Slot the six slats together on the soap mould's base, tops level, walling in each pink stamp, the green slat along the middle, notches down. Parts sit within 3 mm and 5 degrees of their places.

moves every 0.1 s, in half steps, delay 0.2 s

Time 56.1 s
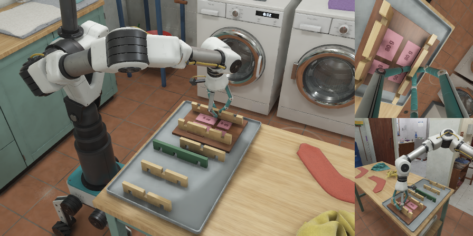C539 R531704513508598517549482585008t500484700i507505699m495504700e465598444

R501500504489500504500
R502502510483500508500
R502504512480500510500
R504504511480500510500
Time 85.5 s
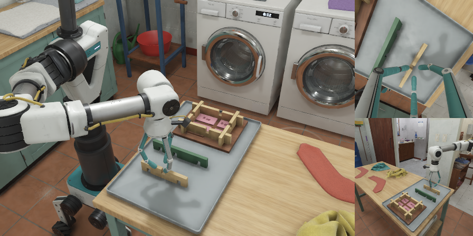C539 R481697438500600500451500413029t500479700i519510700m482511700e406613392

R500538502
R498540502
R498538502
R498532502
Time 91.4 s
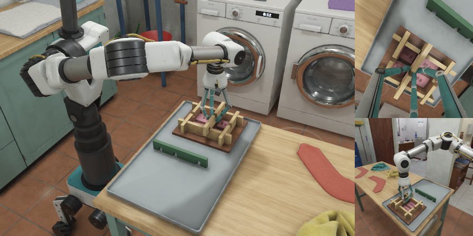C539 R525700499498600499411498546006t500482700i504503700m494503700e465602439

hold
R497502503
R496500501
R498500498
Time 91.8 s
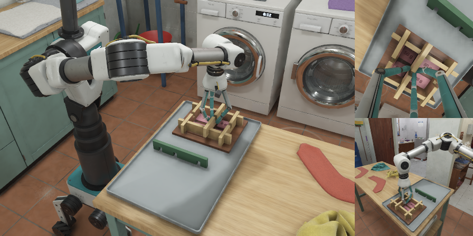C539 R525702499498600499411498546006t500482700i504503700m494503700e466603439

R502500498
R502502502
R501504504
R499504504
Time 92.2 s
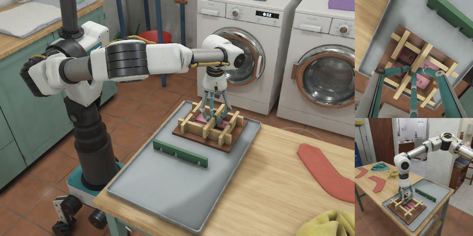C539 R525702498498600499411498546006t500482700i504503700m494503700e465603439

R499506504
R498506502
R498508502
R498508502
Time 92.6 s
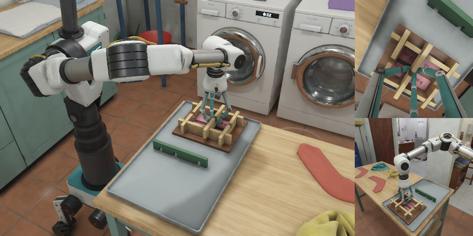C539 R525703499498600499411498546006t500483700i504503700m494503700e466604439

R498510502
R498508502
R498506502
hold
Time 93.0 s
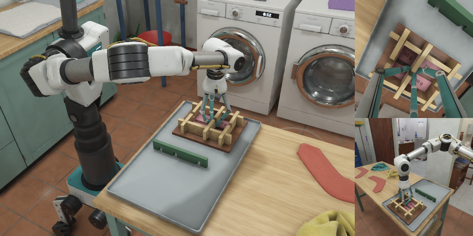C539 R525705499498600499411498546006t500483700i504503700m494503700e466605439

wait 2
R500500502t500503499i496497498m503498498
Rt500501500i499500500m500500501
Rt500499500i501500500m499500500
Rt500498500i502500500m499500500
Rt500497500i502500500m499501499
R498498502t500497500i503501500m498501500
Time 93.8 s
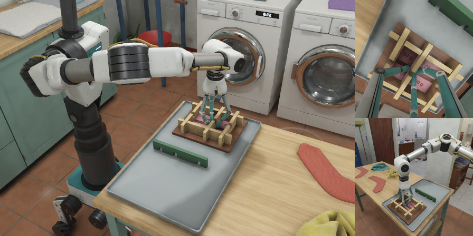C539 R525706499498600499411498546009t500481700i505505700m493504700e466605439

Rt500493500i511506500m489506500
Rt500495500i512506500
Rt500499500
Rt500503500
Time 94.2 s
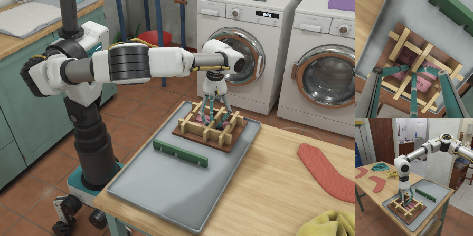C539 R525706499498600499411498546024t500475700i512508700m486508700e466606439

R498490502t500504500
R498476502
R498456502i500500499
R498438502500502500500
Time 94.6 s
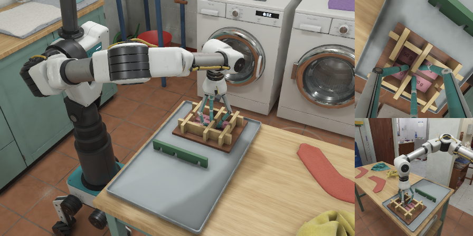C539 R525705499498600499411498546030t500478700i518511700m482511700e466605439

R492434493496512501500e484466499
R480444484493528504500e480458502
R462462465488552509500
R443480445483582516500
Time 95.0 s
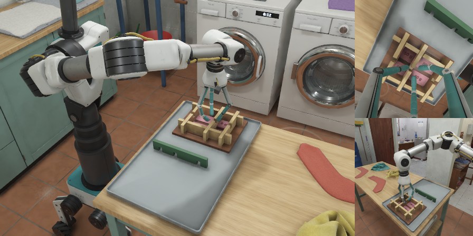C539 R525696498498600499413499549030t500478700i518511699m482511700e464601439

R429492425480606523500
R420496411481622528500
R414498404484630532500e460506439
R413500400489632537500e450534408
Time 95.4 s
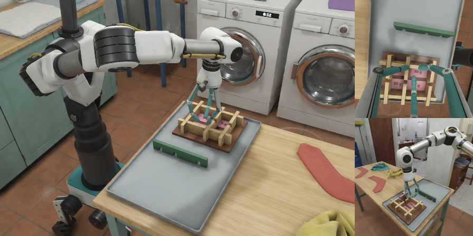C539 R515693488487599493445498583030t500478700i518511699m482511700e460594438

R416504403495626536500e439556388
R424510412501612533500e432570383
R438510431503588526500e438570401
R458510456504558518500
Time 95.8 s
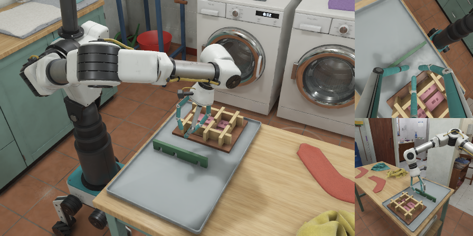C539 R499693472467594507516499599030t500478700i518511699m482511700e452597425

R477506478502532510500
hold
hold
R498500502
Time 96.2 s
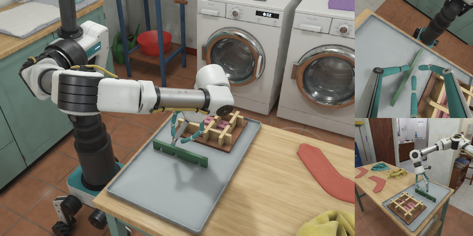C539 R492695465462590521548500588030t500478700i518511699m482511700e442606411

hold
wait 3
R504498501
R508498498
R519498492
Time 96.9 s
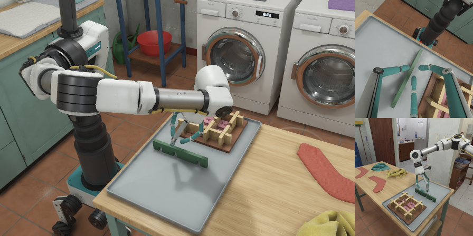C539 R492695465462590521549500587030t500478700i518511699m482511700e442606411

R526498488
R526496488
R519496492
hold
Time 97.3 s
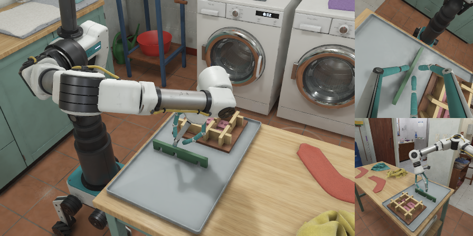C539 R495695464462590521549500587030t500478700i518511699m482511700e443607412

R504498499500500500500
hold
hold
hold
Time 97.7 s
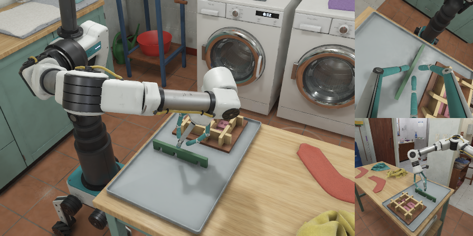C539 R497695462462590521549500587030t500478700i518511699m482511700e444607412

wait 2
R499502504
R499506504
R499516504
R499526504
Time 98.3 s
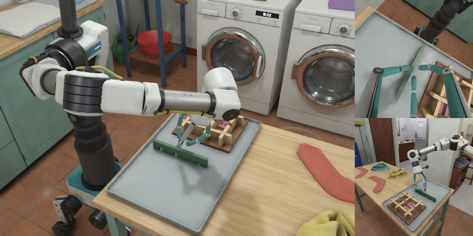C539 R497695462462590521549500587030t500478700i518511699m482511700e445608412

R498534502
R498536502
R500532502
R500526502
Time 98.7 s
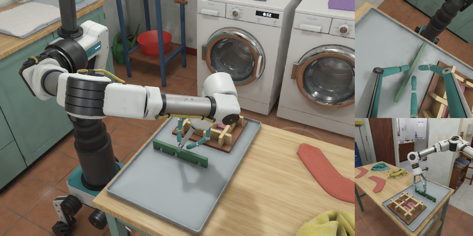C539 R497700462462590521549500587030t500478700i518511699m482511700e445610412

R498518502
R498510502t500504499i498498500m503498499
R498504502t500506499i497497500m505497499
Rt500505500i497497500m505497500
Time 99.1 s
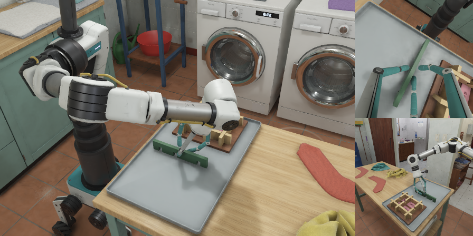C539 R497704462462590521549500587029t500478700i518511699m482511700e446612412

Rt500504500i496498500m504498500
Rt500504500i496498500m504498500
Rt500501500i496498500m504497500
Rt500499500i496498500m500499500
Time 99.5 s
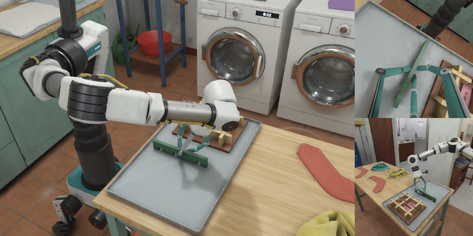C539 R497705462462590521549500587018t500484699i514508699m487508700e446612412

Ri500499500
Rt500506498i497498498m505496498
Rt500508498i494496497m508495497
hold
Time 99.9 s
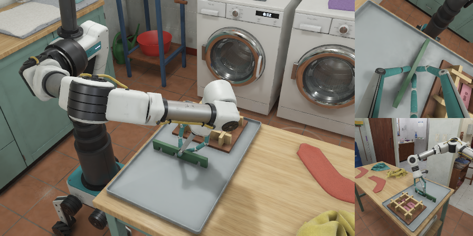C539 R497705462462590521549500587015t500483700i511507699m489507700e446612412

Rm504496498
R499494504i499496499m501495499
R499484504
R499470504
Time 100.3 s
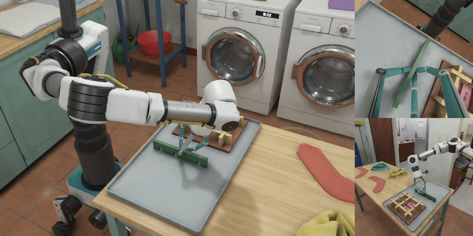C539 R497705462462590521549500587009t500485699i507506698m493506698e446612412

R498448502
R498432502500498500500
R501422506500492500500i500495500m500495499
R507424513500480500500
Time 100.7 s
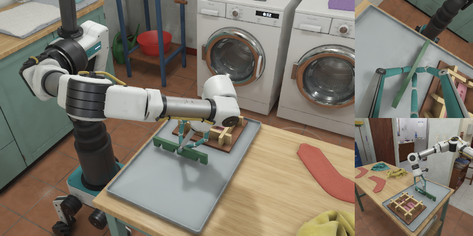C539 R497699462462590521549500587010t500485699i508506698m493506698e446611412

R514440526498456502500e537474547
R518458539498430502500e560476569
R523476552498406500500
R527490562498388500500
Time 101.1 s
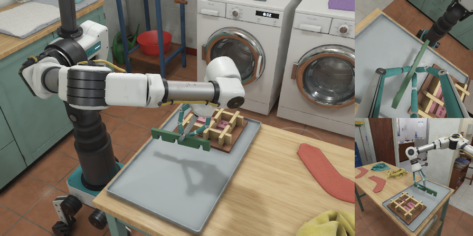C539 R498688464459590515535500594010t500485700i508506699m493505698e447605415

R528494566498378500500
R527496568498374498500
R524496566498374498500t500507498i500496499m499495500
R524498564498374498500
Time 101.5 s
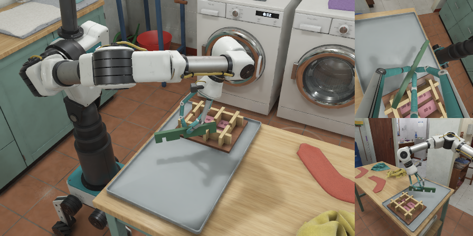C539 R502687471457590492481500598010t500485700i508506699m493505698e459602430

R521498561498374498500e519472561
R521498559498372498500e507470543
R519498559500372498500e498470527
R518496557500372498500
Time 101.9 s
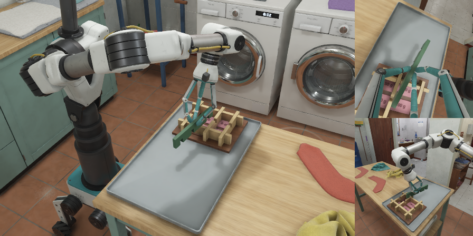C539 R508687480478590462415502553010t500485700i508506698m492505699e465599443

R518498555500372498500
R519498551500374498500
R519498549502374498500
R520500547502378498500e472504445
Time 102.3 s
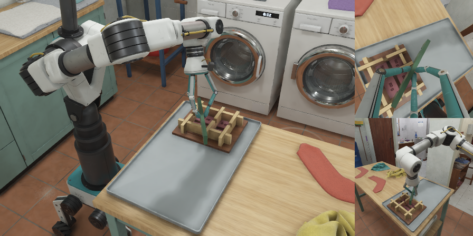C539 R514687489510590458402503482010t500485700i508506698m492505699e465594447

R519508541502390498500e473512442
R515514534502408498500
R511514524500436500500
R507508515500462500500
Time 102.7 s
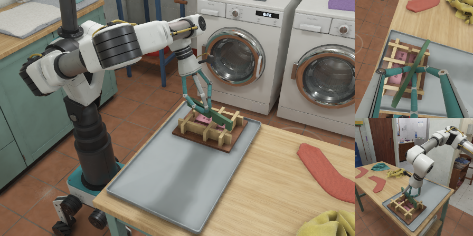C539 R519688497535590474435504424010t500485700i508506698m492505699e460594439

R504504509500482500500
hold
R499500504
R498500502
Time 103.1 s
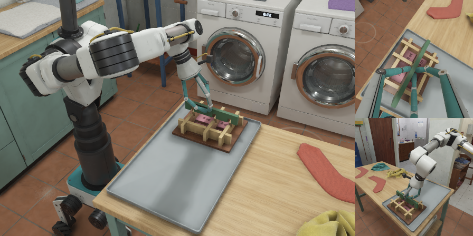C539 R521689500540590483454504411010t500485700i508506698m492505699e459596435

hold
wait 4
R499496504496500499500
R499496504492500500500
R499502504
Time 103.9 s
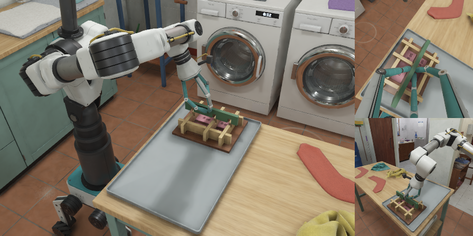C539 R521690500540590483454504411010t500485700i508506698m492505699e459597434

R499510504
R498518502
R498522502
R498526502
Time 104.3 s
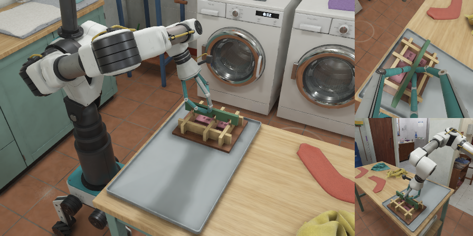C539 R521691500540589480454501411010t500485700i508506698m492505699e460596437

R500526502
R498522502
R498518502
R497512503
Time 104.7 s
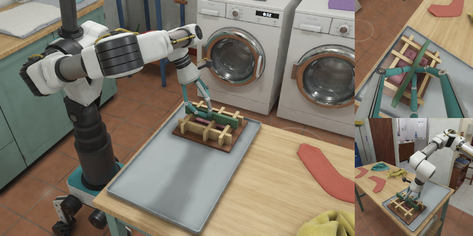C539 R521695500540589480454501411010t500485700i508506698m492505699e461598437

R497508503
hold
R498502500
R502502500
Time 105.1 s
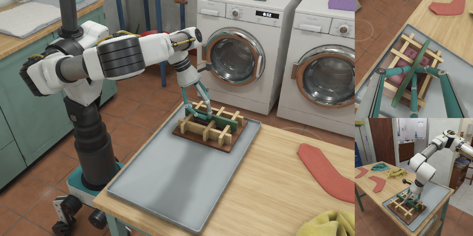C539 R521697500541589480454501411010t500485700i508506698m492505699e462600437

hold
R503500503
R499500506
R497502507
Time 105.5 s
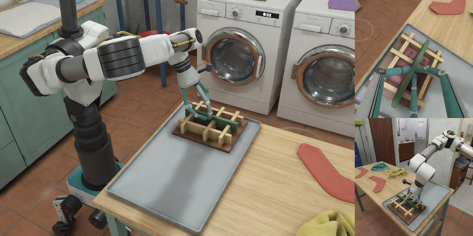C539 R521698500540589480454501411010t500485700i508506698m492505699e462600437

R497504503
R496506501
R498508500
R498508502
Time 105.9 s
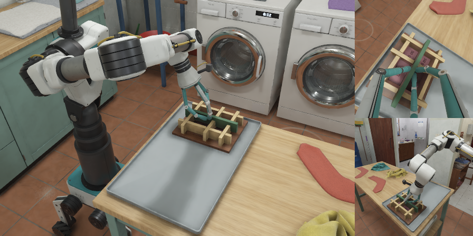C539 R521699500540589480454501411010t500485700i508506698m492505699e463600437

R501510504
R501510504
R500508502
R498506502
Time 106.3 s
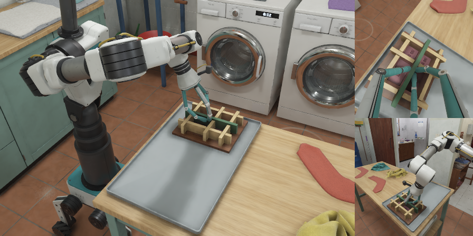C539 R521701500540589480454501411010t500485700i508506698m492505699e463601437

hold
hold
hold
Rt500504499i500498500m500498500
R497498503t500499500i499500500m499500500
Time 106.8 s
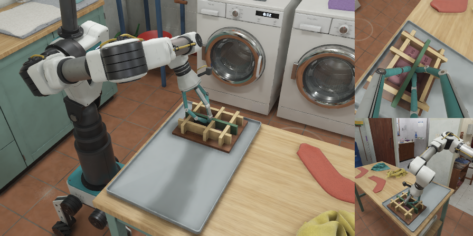C539 R521702500541589480454501411010t500484700i508506698m493505699e464602437

Ri501500500
R497498503t500499500i502501500m498501500
R495496505t500498500i503501500m497501500
R493496506t500497500i503501500m497501500
R491492508t500494499i507503500m492504500
R490490508t500497500i507503501
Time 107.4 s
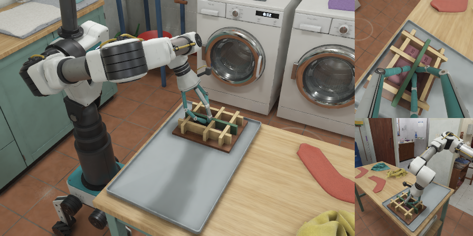C539 R520702500540589480454501411014t500482700i510507699m491506699e464602437

R491486508t500499500m494503501
R491482506t500501500
R495476505t500501500i501501500m497501501
R497470503t500498500i503502500m496502500
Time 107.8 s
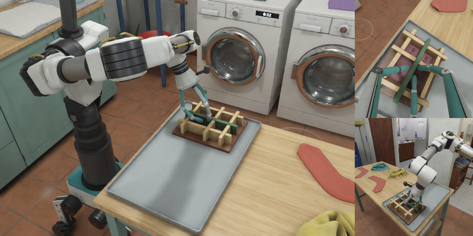C539 R519701501541589480454501411028t500478700i517510699m484510699e464601438

R495454497501500506500t500492500i508504500m492504500e481480486
R492436490505500513500t500487500i512507500m489506500
R480416472514500530500t500485500i514508500m486508500
R470406455522500546500t500484500i515509500m486508500
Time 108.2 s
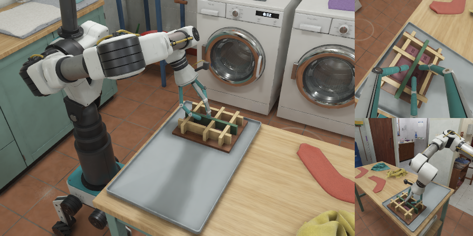C539 R518696501540590480454501411037t500475700i521512699m478513700e462599437

R464400446528500555500t500484500i515508500m485508500
R464400448528500555500
R472404465521500543500
R484414481514500526500
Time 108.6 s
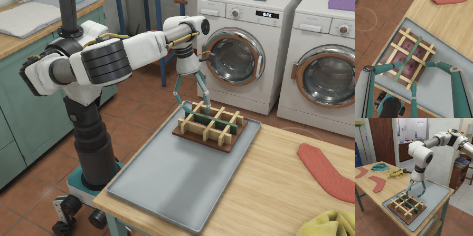C539 R513682495520598490454500411079t500454700i540523700m461523700e454598427

R491432494
R496452501
R498472502
hold
